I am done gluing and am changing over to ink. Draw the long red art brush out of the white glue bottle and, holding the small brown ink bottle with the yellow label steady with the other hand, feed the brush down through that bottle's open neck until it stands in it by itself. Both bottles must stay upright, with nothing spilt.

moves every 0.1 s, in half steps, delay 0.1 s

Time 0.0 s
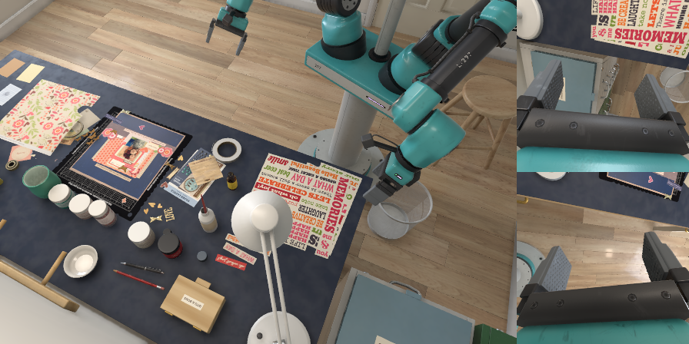C558 R464689489458582461409460513094 L566689355457590490543530585094

hold
R499500492 L494504502
R499502479499500498496 L486508507504502501500
R500504458501500496500 L472516512507504502500
R499506437500500494500 L461522516510504505500
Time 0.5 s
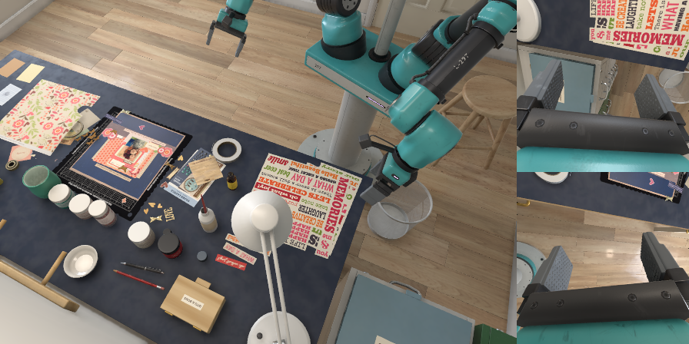C558 R464689485460583461409461513090 L563690356456590493544528585094

R499508418499502492500 L448532522515506506500
R498508408499504492495 L438538528517508505500
R498508397497504492500 L430542531517508507500
R497508395498506494500 L426540532518508509500
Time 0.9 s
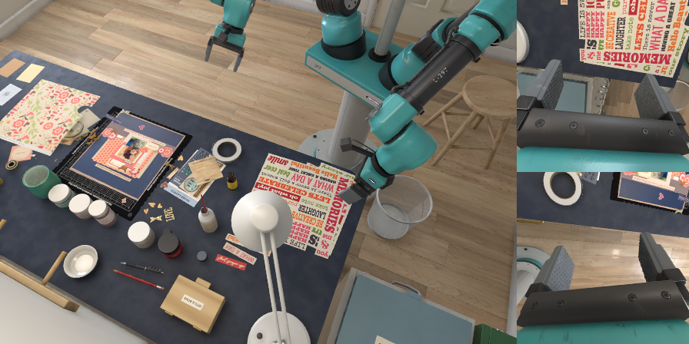C558 R463691462464585461407468516085 L548699363452587507548519586094

R497508395498506494500 L426542532520506510500
R497508395497508492496 L426544532520506510500
R498506397497508492500 L425544533518506511500
R497508395496510495500 L424544531519506512500
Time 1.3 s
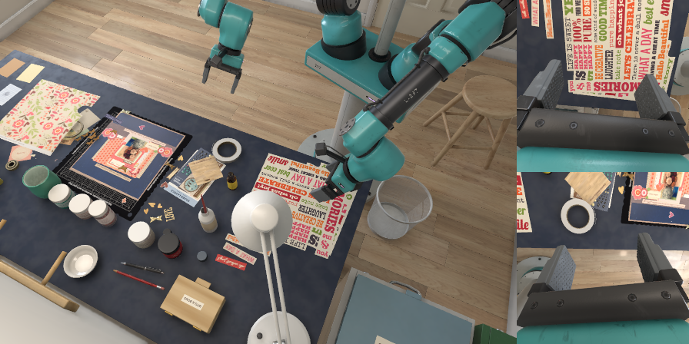C558 R463693442466586462406472521081 L534708369447583520550511586094

R496508396496510495500 L426542530517506513500
R496508398495510493496 L428542529517506513500
R496506398494512494500 L426540532518504515500
R497508395494514496500 L426542530518504515500
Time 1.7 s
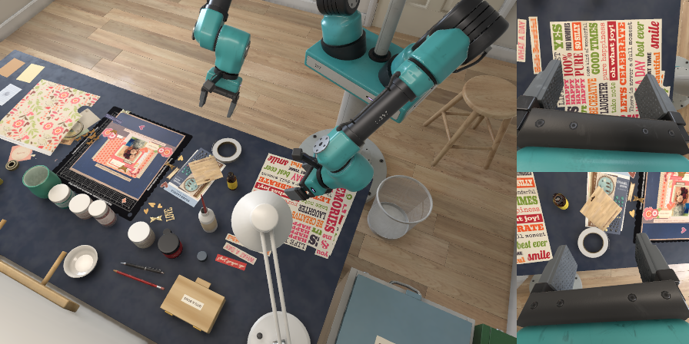C558 R462694419467587463407477530077 L517717376441574533553505585094

R496508398494514496500 L426540530516502516500
R497508395492514494495 L426542530516502516500
R497506393490514495500 L424542531515502518500
R496506396490514495500 L426540530515502518500
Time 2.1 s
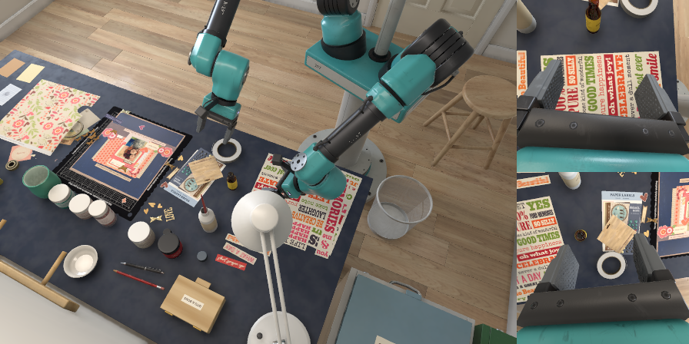C558 R461696394466586461411484542072 L499727384433560543554501584094

R495508394488516496500 L427540527515500518500
R496508396486516496496 L431538526513498519500
R496506404486514496500 L438536524512498517500
R495504419487514498500 L448528520509500514500
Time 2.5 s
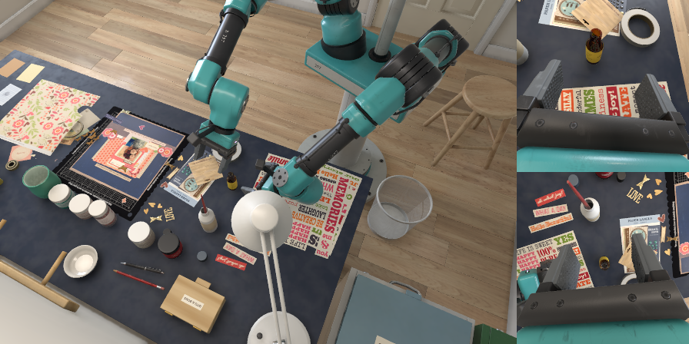C558 R461698374465584458415490552068 L486734389427549547554500584094

R497502437489510500500 L460520514506500511500
R498504456491508499500 L474514509505498509500
R496500476 L485508505
R499500490498502501497
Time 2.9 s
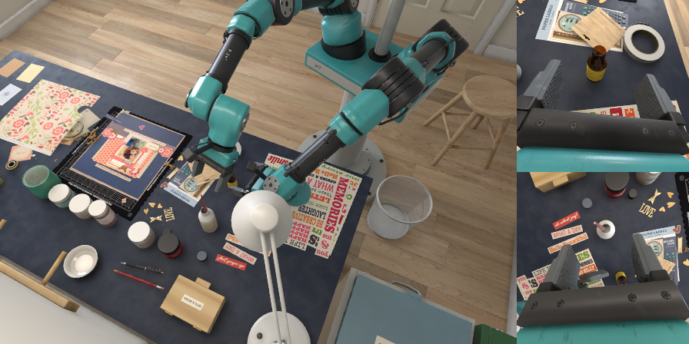C558 R460698364463582456418494557068 L479738392423543548553500585094

R497500499498500501497
hold
hold
hold
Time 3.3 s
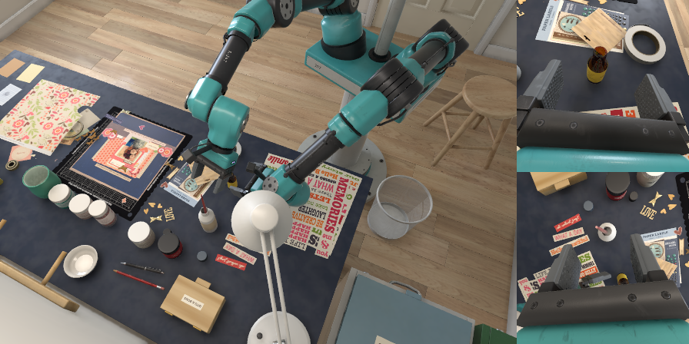C558 R460698364463581455418495557065 L479738392423543548553500585094

R500502500500500500496 L498502501500500500495
R495510493 L491510505
R491520486500500500491 L480518509501500502488
R486532479 L471528514
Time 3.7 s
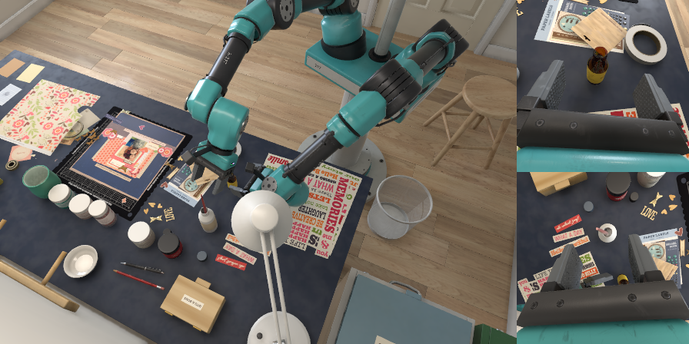C558 R459701363463582455418495557053 L477740393423542548553500585081

R483538476500500500487 L465534516500500500488
R483540474 L464536517
R485532476501500502482 L467530516500500500484
R489526481 L476524510
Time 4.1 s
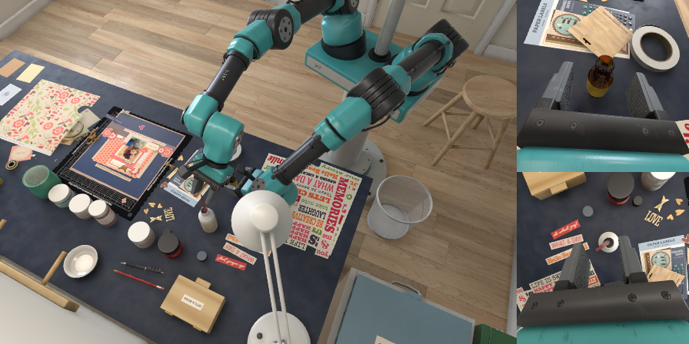C558 R455708357463582456418494557031 L470747396423542549553500584060

R494518487 L484518508
R495508493 L491508505
L496502501
hold
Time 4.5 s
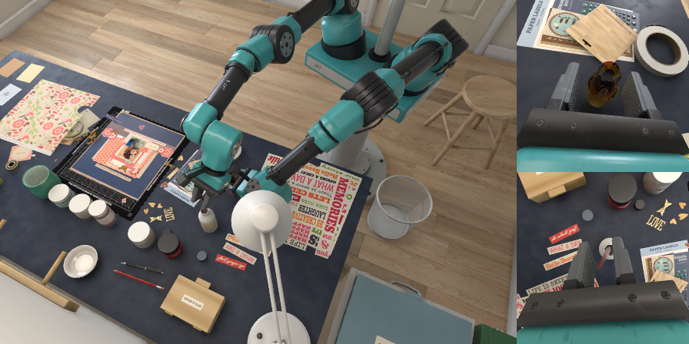C558 R454711356463582456418494557026 L467749397423542549553500585056

R500502500500500500474 L500500500500500500460
L500500500500500500460
L500500500500500500460
L500500500500500500460
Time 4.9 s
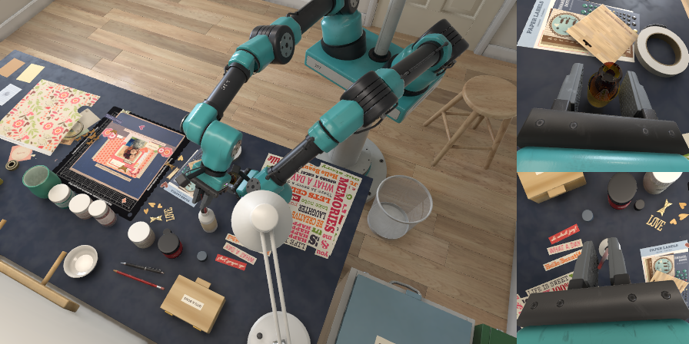C558 R454711356463582456418494557007 L467749397423542549553500585039

L500500500500500500461
hold
hold
hold
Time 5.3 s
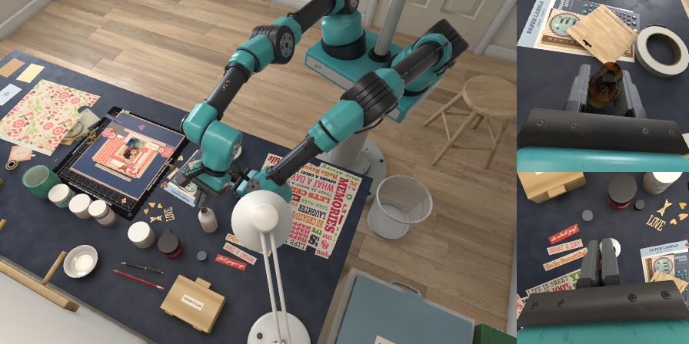C558 R454711356463582456418494557004 L467749397423542549553500585032

R501486502498500501500
R501472504496500499500
R502454506494500500500
R503446508494500500500
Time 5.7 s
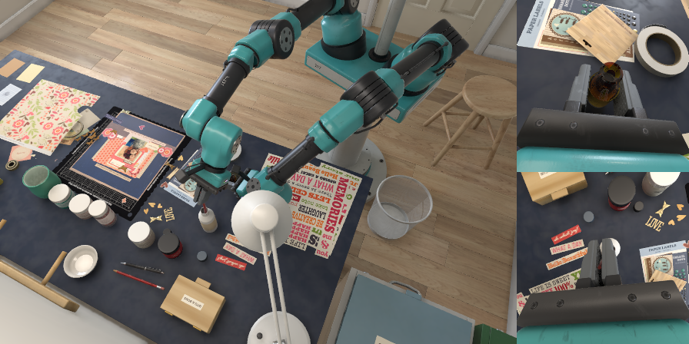C558 R454706356463580453418495558004 L468749397423542549553500585032

R503438509494500500500
R501438510494500500500
R502436512492500501500
R502436512492500501500
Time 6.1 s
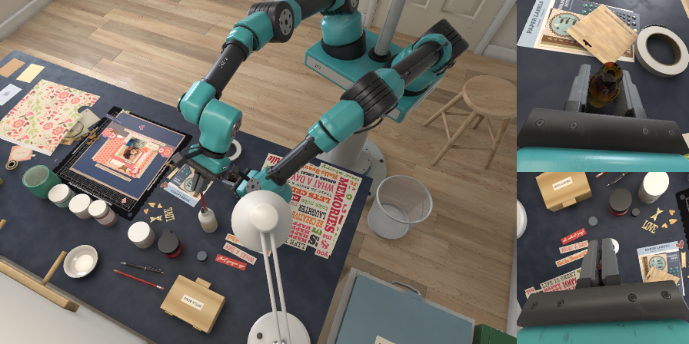C558 R455692358462577449418498558004 L468749397423542549553500585032

R502438512494500500500
R502444512494500502500
R501456510
R500472506498500501500
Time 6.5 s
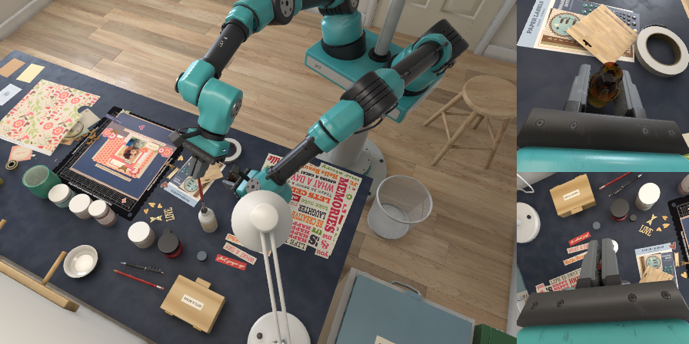C558 R456680361461575446418500558004 L468749397423542549553500585032

R501486502497500499500
hold
R500500500
hold
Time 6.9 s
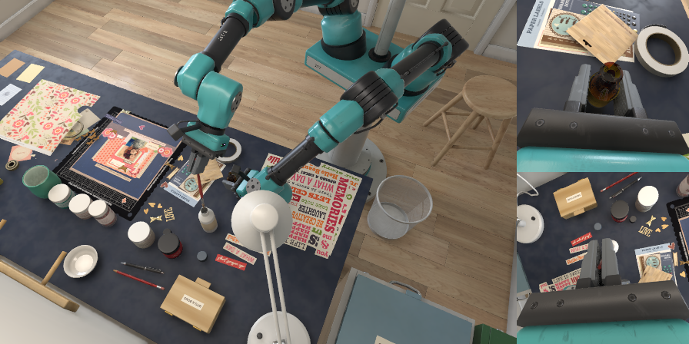C558 R456678361462574445418501558004 L468749397423542549553500585032

R499500503
R498500513
R498498526502500499500
R499498545504498499500
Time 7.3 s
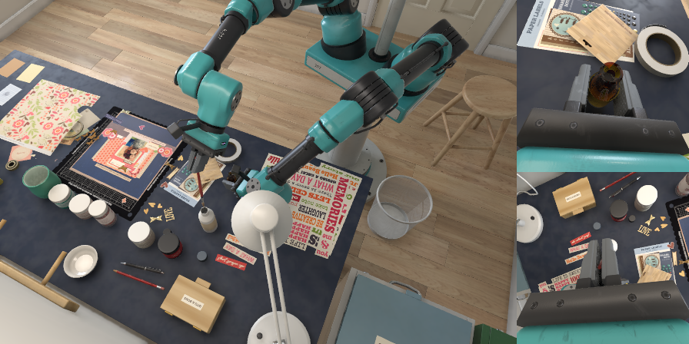C558 R455678364462575445418501558004 L468749397423542549553500585032

R501502559506498498500
R507504574507500495500
R517512579509500495500
R528518579509500495500
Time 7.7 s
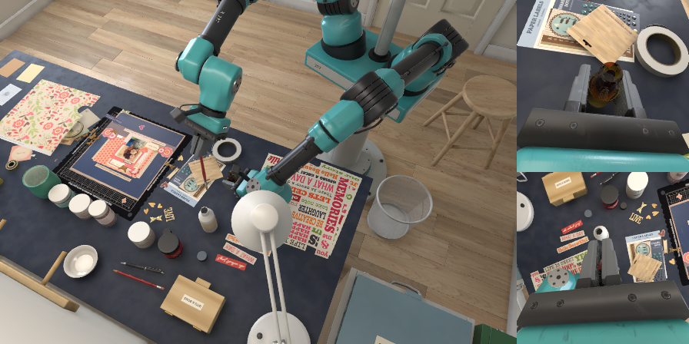C558 R458680381464578449418500557004 L468749397423542549553500585032

R539526571509500495500
R544530553507500495500
R540530537505500496500
R533524522
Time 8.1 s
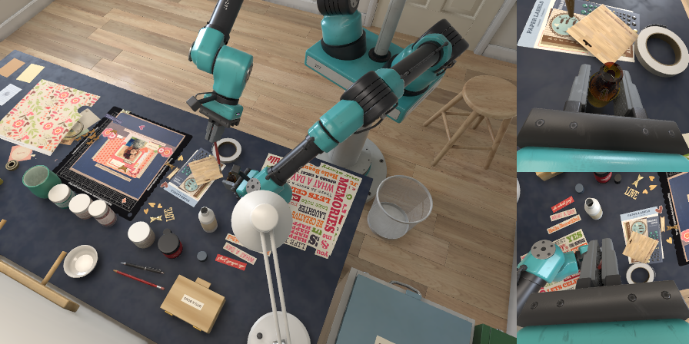C558 R466685391466581452418500557004 L468749397423542549553500585032

R524516513503500497500
R513508506
R504504501
hold
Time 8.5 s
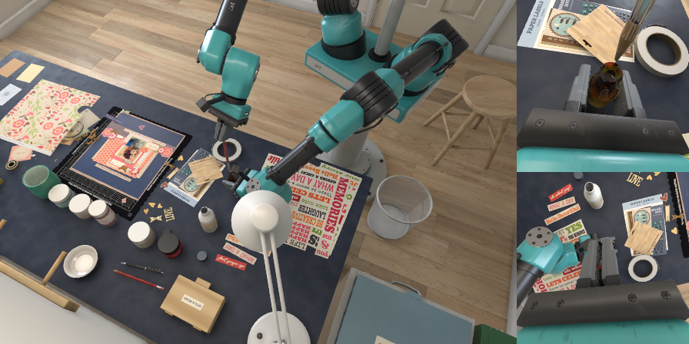C558 R469687393467582453418500557004 L468749397423542549553500585032

hold
R500508500
R503516501
R503520501
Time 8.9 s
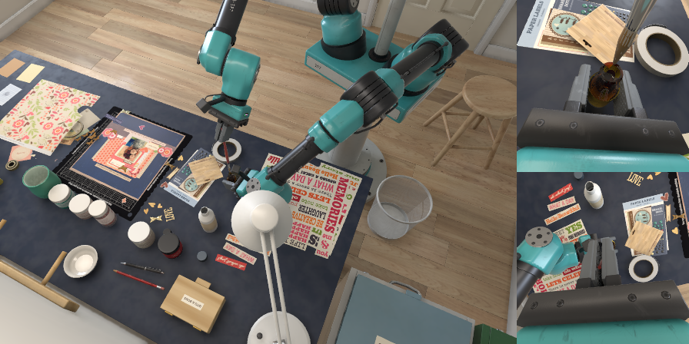C558 R469689393467582453418500557004 L468749397423542549553500585032

R502520499
R500524500
R500526500
R500528500
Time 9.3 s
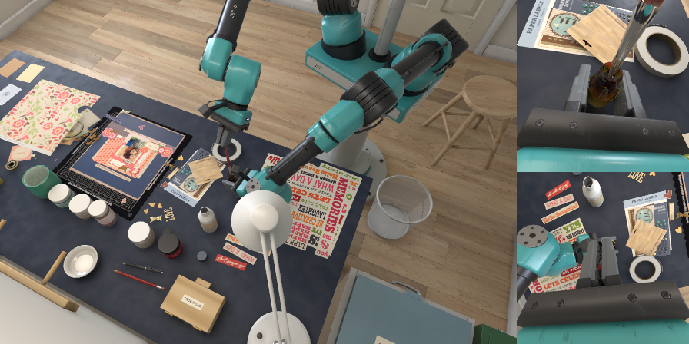C558 R469694393467582453418500557004 L468749397423542549553500585032

R500530500
R498532501
R500532500
R500530500
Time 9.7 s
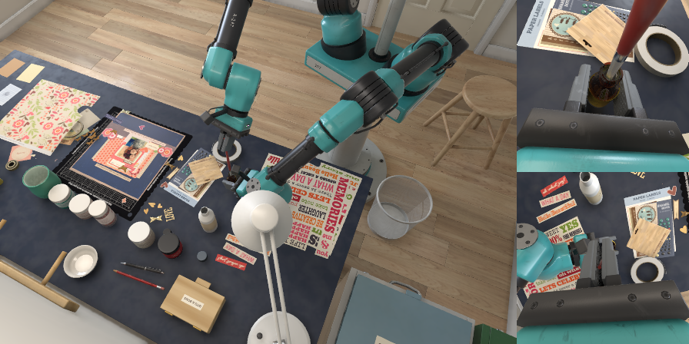C558 R469701393467582453418500557004 L468749397423542549553500585032

R500526500
R498524501
R500518500
R500516500
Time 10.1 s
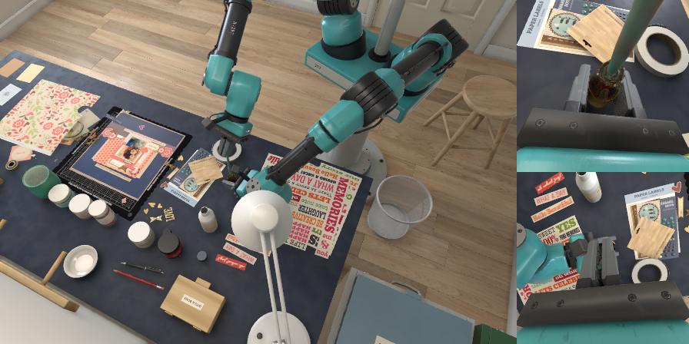C558 R469706393467582453418500557004 L468749397423542549553500585032

R500514500
R500514500
R500514500
R500514500
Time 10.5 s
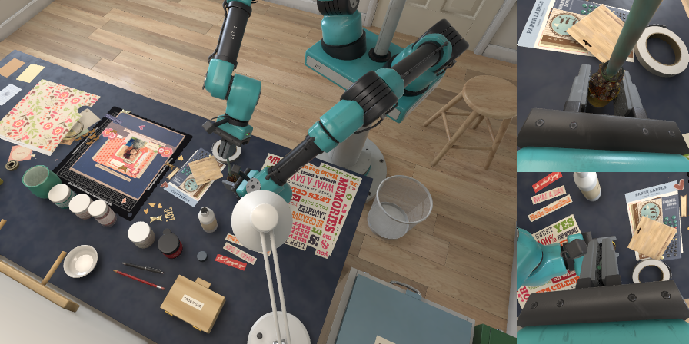C558 R469709393467582453418500557004 L468749397423542549553500585032

R500512500
R502508499
hold
hold
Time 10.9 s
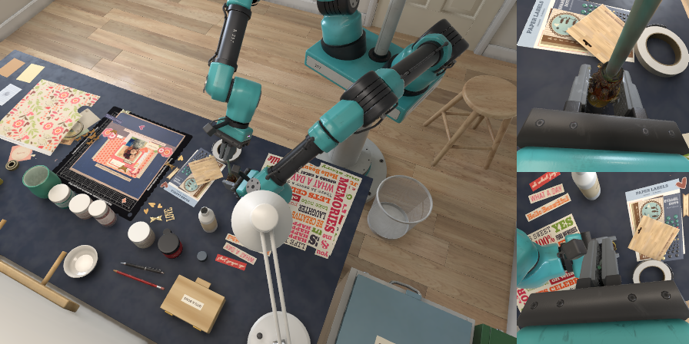C558 R469711393467582453418500557004 L468749397423542549553500585032

hold
R500500500500500500530
hold
hold
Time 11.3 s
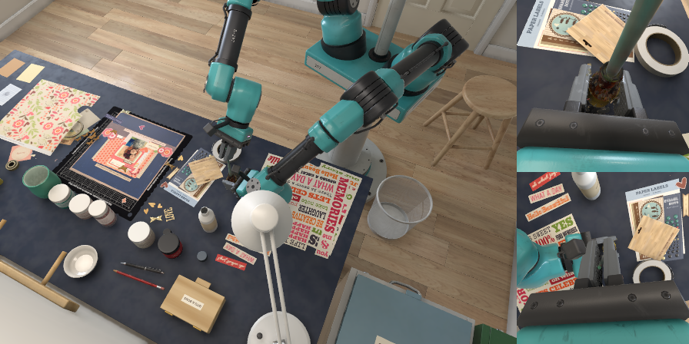C558 R469711393467582453418500557016 L468749397423542549553500585032

hold
hold
hold
R500500500500500500510 L500500500500500500534
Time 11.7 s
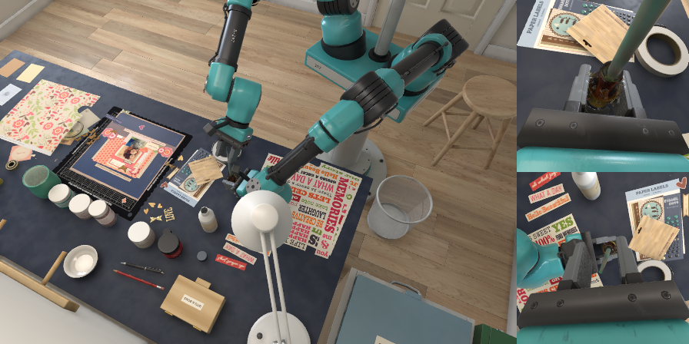C558 R469711393467582453418500557034 L468749397423542549553500585032

R501494504
R505482509500500500524
R512462517
R519446525500500500534
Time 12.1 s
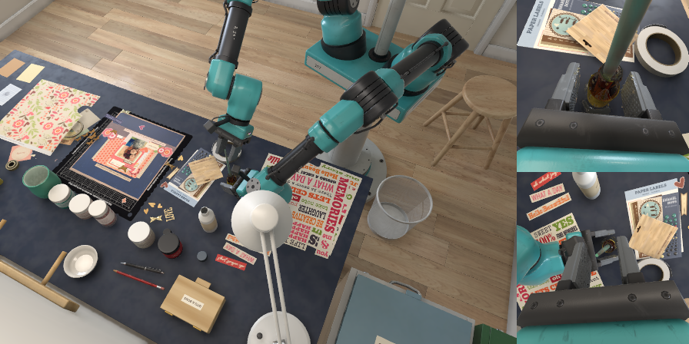C558 R471705396467582453418500557049 L468749397423542549553500585066

R522430533
R525424536 L500500500500500500510
R525424536 L505496496
R524432532 L516492490500500500518
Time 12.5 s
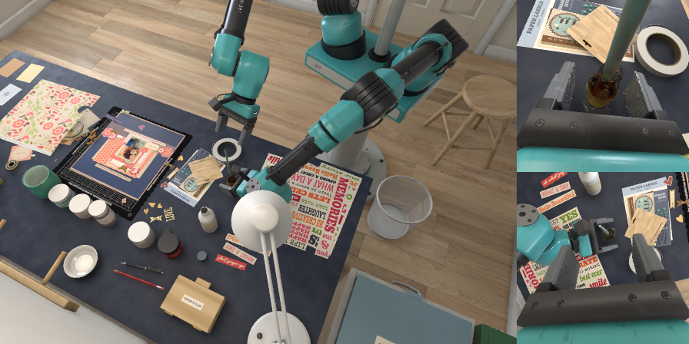C558 R476689403467582453418500557070 L468749397423542549553500585080

R517448526 L529484481
R512464517 L542478475
R505480509 L552472467
L561468462
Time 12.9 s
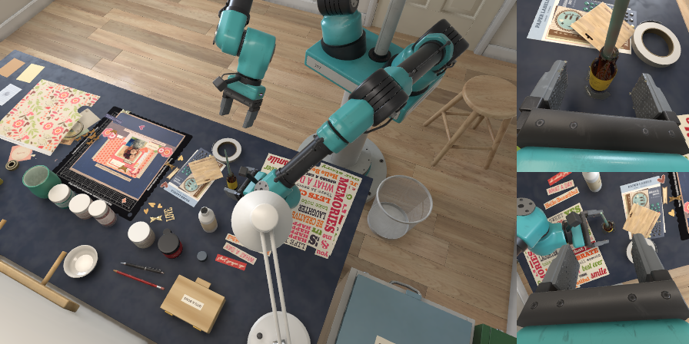C558 R479682406467582453418500557070 L476745392423542548553500585085

L559468463
R500500500 L552472467
L540478475
L529486481
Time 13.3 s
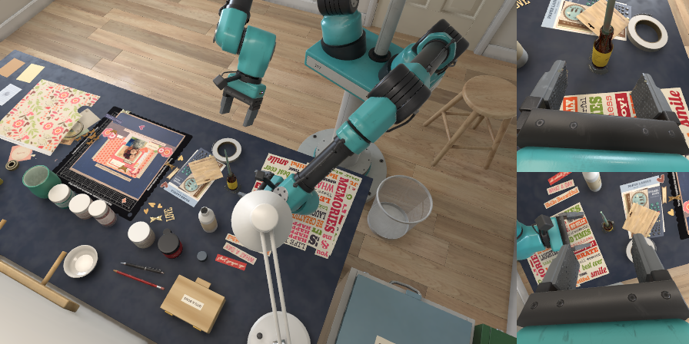C558 R479682406467582453418500557070 L488738385423542548553500585085

L516492490
hold
hold
hold
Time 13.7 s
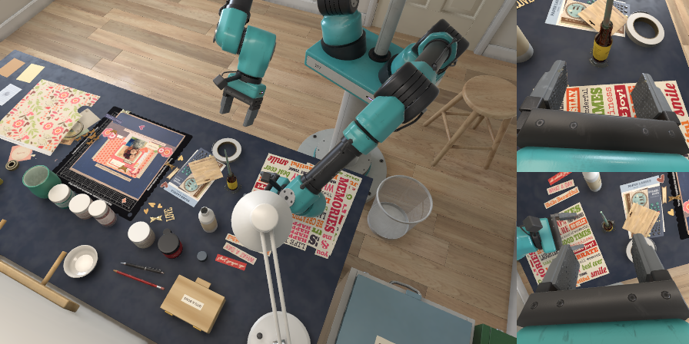C558 R479682406467582453418500557070 L490737383423542549553500585085

hold
hold
hold
hold
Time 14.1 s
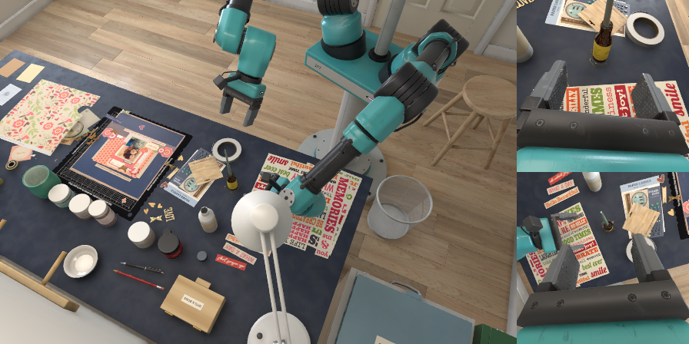C558 R479682406467582453418500557070 L490737383423542549553500584085

hold
hold
hold
hold
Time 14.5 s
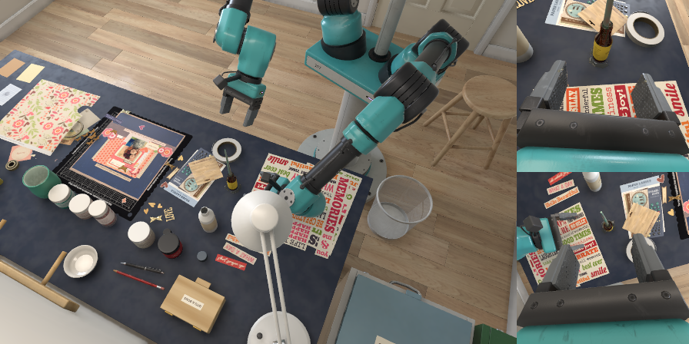C558 R479682406467582453418500557070 L490737383423542549553500584085

hold
hold
hold
hold
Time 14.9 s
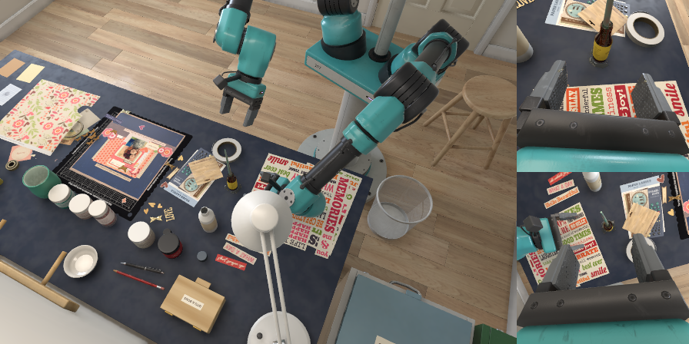C558 R479682406467582453418500557070 L489737383423542549553500584085

done
